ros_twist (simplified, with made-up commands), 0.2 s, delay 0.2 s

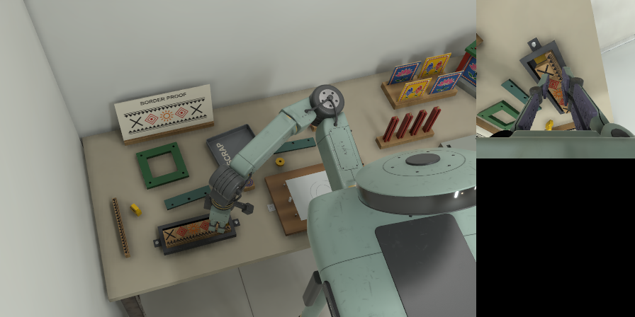R 400 338 85, 5 9 -99, -93 38 -1, 22. Base. Camera -251 450 1446, 53 -13 -84, -21 -98 2

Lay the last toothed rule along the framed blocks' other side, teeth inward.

twist: {linear: {x: -0.002, y: 0.089, z: 0.003}, angular: {x: 0.41, y: 0.12, z: -1.19}}
gripper: {position: 0.026}
cmd_vel: {linear: {x: 0.000, y: 0.000}, angular: {z: 0.00}}
